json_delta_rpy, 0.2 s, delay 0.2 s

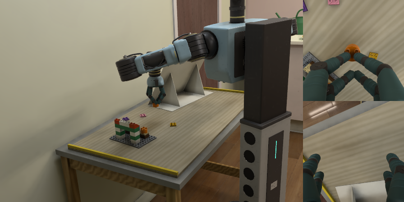R 350 -302 932, 0 0 -100, 0 100 0, 112, tips 19 -66 131, 19 66 131, -19 66 131, -19 -66 131. L 410 187 903, 0 0 -100, -46 -89 0, 5, tips 18 8 132, 19 -13 132, -19 -4 130, -19 7 130. Base. Camera -912 1168 1465, 77 -55 -32, -60 -80 -7

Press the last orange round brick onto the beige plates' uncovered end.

{"left": {"position": {"x": -3.8, "y": 13.2, "z": -2.6}, "rotation": {"roll": -0.1, "pitch": -0.2, "yaw": 8.5}, "grip": 0.00}}
